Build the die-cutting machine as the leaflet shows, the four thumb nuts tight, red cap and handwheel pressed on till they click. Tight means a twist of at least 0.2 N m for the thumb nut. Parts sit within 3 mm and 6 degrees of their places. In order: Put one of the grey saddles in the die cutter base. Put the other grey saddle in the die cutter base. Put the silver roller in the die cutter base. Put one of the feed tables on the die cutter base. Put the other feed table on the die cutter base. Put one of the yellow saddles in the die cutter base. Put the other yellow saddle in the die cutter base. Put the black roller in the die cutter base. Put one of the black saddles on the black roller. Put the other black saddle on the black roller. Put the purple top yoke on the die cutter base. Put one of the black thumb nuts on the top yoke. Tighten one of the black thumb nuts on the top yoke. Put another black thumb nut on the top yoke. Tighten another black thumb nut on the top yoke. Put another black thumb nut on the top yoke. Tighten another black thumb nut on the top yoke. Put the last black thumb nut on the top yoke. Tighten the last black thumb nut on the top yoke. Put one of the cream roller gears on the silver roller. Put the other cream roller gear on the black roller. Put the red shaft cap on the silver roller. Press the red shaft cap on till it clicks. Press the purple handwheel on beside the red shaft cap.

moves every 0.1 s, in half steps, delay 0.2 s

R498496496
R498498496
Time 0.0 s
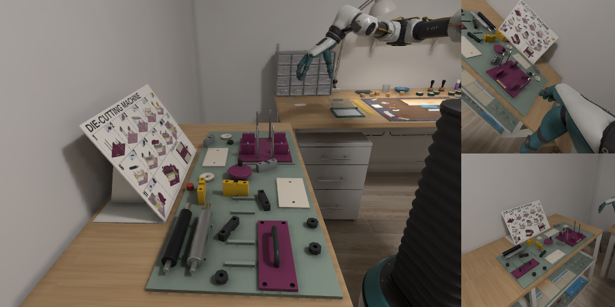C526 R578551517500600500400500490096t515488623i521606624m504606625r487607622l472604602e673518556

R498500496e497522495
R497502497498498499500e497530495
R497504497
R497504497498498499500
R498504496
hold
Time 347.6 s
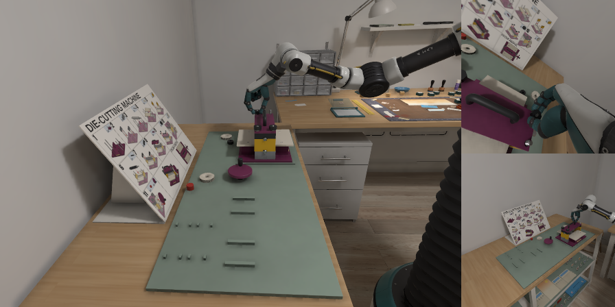C526 R521577503500600499402500519016t521531624i524561625m505563626r490543556l478541551e623551496

Rt497494500i500507500m500506499r500500503l500500503
Rt495495501i500508501r500499504l500499503
Rt495498501i501504501m502502501r500498507l501498506
R503496497i501500500r500499504l500499503
R503490497m501500500r499501503l500500503
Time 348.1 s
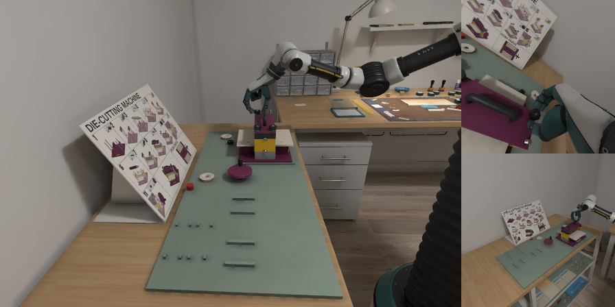C526 R521577504500600500402500519031t517524624i523570626m505570625r490541561l478540555e623551496

R504484498t499500500i500499500r500500502l500500502
R504472498r500500502
R503462500
R503456500r500499501l501500501
R503458500r500499501
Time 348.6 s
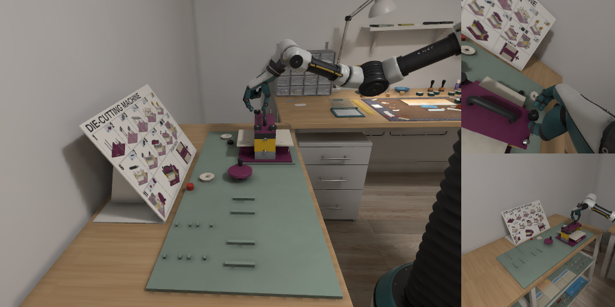C526 R521573503500600500402500519030t515524624i524569625m506570625r490541565l478540558e622550496

R504466498r500499501
R504476498l500499501
hold
R503492500
hold
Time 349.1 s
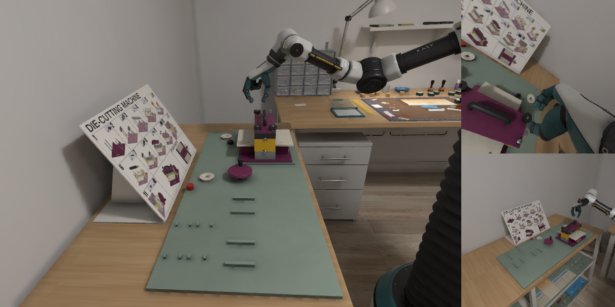C526 R521566503500600500402500519030t515524624i524569625m506570625r490540566l479539560e620547496

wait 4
R503498500
hold
hold
hold
B502498500
B509492500
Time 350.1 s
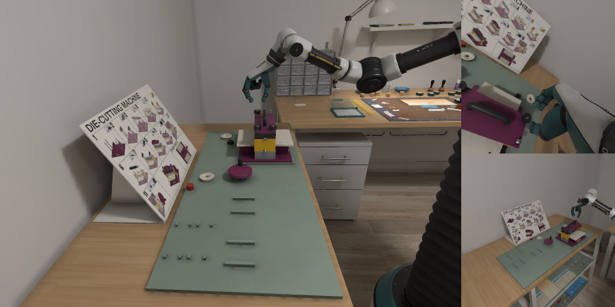C526 R521566503500600500402500519030t515524624i524569625m506570625r490540566l479539560e620547496

B519483500
B528475500
B536468500
B541463500
B543461500
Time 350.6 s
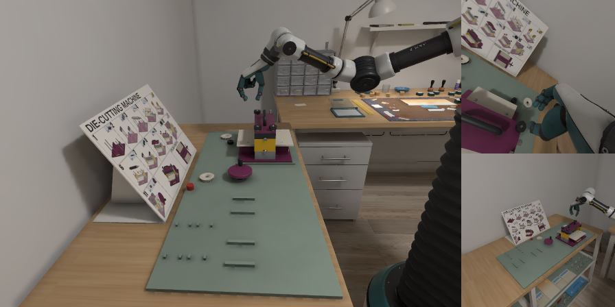C526 R510566507500600500402500519030t515524624i524569625m506570625r490540566l479539560e605547499

B543461500
B540464500
B535469500
R508492496 B528476500
B519483500
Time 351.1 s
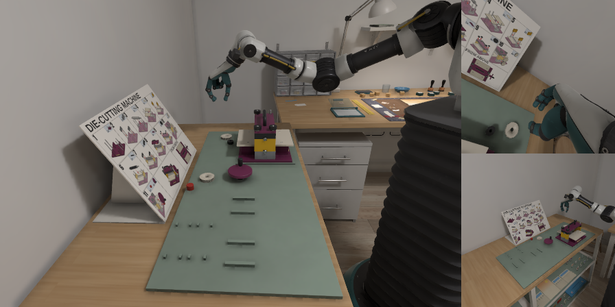C526 R480567516501600500402501519030t515524624i524569625m506570625r490540566l479539560e578547508

B509492500
hold
hold
hold
hold
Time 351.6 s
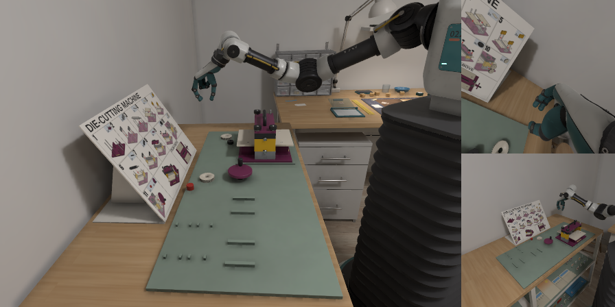C526 R473566518500600500402500519030t515524624i524569625m506570625r490540566l479539560e572547511

hold
hold
hold
hold
hold
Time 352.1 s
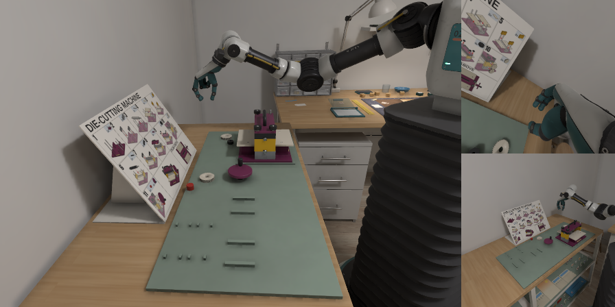C526 R472566518500600500402500519030t515524624i524569625m506570625r490540566l479539560e571547510

hold
R503490500500496500500t500498500i500502500m500502500
R504484498500490500500
R507480495500480500500
R509484492500472500500
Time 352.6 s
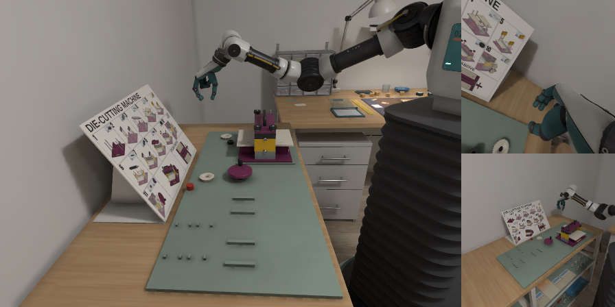C526 R472565518500600500401500517032t515524624i524570625m506571625r490540566l479539560e571547511

R516494490500466500500
R521510483499464502500
R524520483499462502500
R525524482500462500500
R523526480500462500500
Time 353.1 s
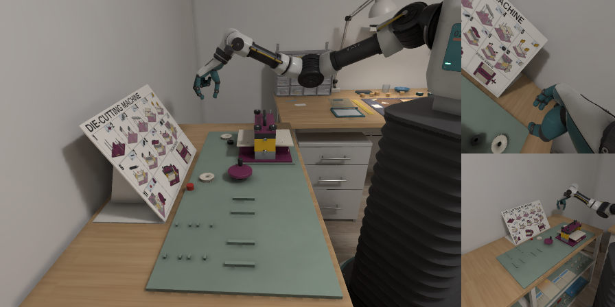C526 R475566515500600500401500489034t515523624i524571625m506572625r490540566l479539560e575545518

R523526480500462500500
R523528480500462500500
R523526480497462500500
R523526480497462500500
R524526483500462500500
